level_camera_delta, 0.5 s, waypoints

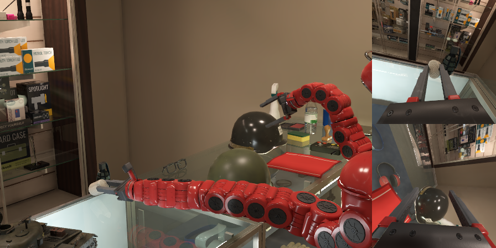R 320 397 1814, -62 51 60, -19 -84 51, 80. L -292 554 1455, -78 14 61, 56 -30 77, 27. Camera 1577, 0 23 97, 100 2 0

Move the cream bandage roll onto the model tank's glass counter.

R500500500 L487508514506488508499
